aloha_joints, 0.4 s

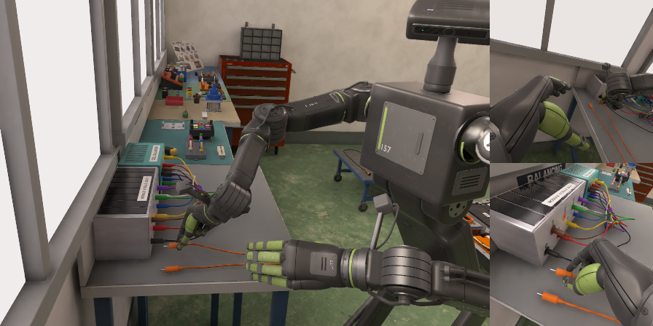R joints 83 3 -109 54 -120 97 -12, 623 -141 53, 44 -11 -89, -24 -97 0, 1, tips 15 35 125, 16 58 126, 6 44 73, -10 40 65, -22 39 58. L joints 32 50 -27 100 102 -42 14, 527 162 191, -2 -85 -53, -96 17 -23, 96, tips 15 12 123, 21 -106 124, 4 -106 125, -13 -107 122, -28 -104 102. Torso joints 454. Base. Camera 872 685 602, -42 -83 -36, -90 42 6
[0.556, 0.881, -0.475, 1.738, 1.776, -0.735, 0.250, 1.00, 0.015, 0.012, 0.123, 0.021, -0.106, 0.124, 0.004, -0.106, 0.125, -0.013, -0.107, 0.122, -0.028, -0.104, 0.102, 1.452, 0.055, -1.901, 0.937, -2.102, 1.696, -0.214, 0.01, 0.015, 0.035, 0.125, 0.016, 0.058, 0.126, 0.006, 0.044, 0.073, -0.010, 0.040, 0.065, -0.022, 0.039, 0.058, 0.454, 0.000, 0.000, 0.000]

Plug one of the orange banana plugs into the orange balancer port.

[0.555, 0.880, -0.475, 1.736, 1.776, -0.735, 0.248, 1.00, 0.015, 0.012, 0.123, 0.021, -0.106, 0.124, 0.004, -0.106, 0.125, -0.013, -0.107, 0.122, -0.028, -0.104, 0.102, 1.603, 0.289, -1.907, 1.337, -2.020, 1.810, -0.097, 0.00, 0.017, 0.049, 0.120, 0.018, 0.044, 0.121, 0.006, 0.044, 0.069, -0.010, 0.040, 0.061, -0.021, 0.040, 0.054, 0.455, 0.000, 0.000, 0.000]
